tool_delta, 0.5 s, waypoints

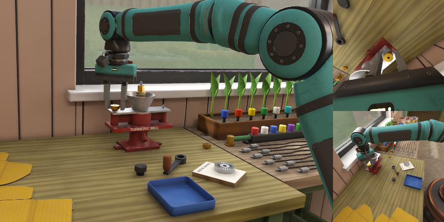R -134 238 1041, 0 100 -1, -100 0 10, 35. Camera 372, 2 23 97, 100 -7 0

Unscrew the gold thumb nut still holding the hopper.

R500500500500500477465
